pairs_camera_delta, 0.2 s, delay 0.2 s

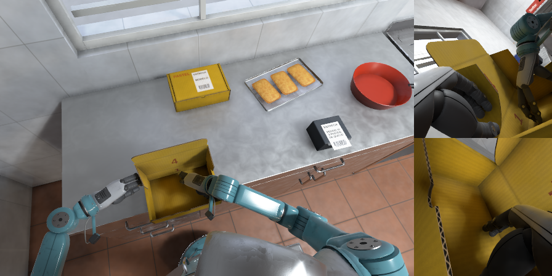R -48 191 868, -4 42 91, -84 -51 20, 96, tips 15 -13 122, 21 104 125, 4 106 125. L -227 159 754, 51 -4 86, -59 71 38, 18, tips 15 -29 125, 21 -63 125, 4 -62 125. Base. Camera 1777, 1 -45 -89

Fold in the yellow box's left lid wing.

R: position x=+3 y=+9 z=+13 rotation rx=-1.5 ry=+1.3 rz=-0.9 grip=-8 thumb thumb_x=+3 thumb_y=+4 thumb_z=+1 index index_x=+0 index_y=+2 index_z=+0 middle middle_x=+1 middle_y=+0 middle_z=+2 | L: position x=+40 y=-39 z=+20 rotation rx=+0.2 ry=-6.8 rz=-14.0 grip=+2 thumb thumb_x=+0 thumb_y=+0 thumb_z=+0 index index_x=+0 index_y=-2 index_z=+0 middle middle_x=+0 middle_y=-3 middle_z=+0 | base forward=+0 left=+0 turn_left=+0.0
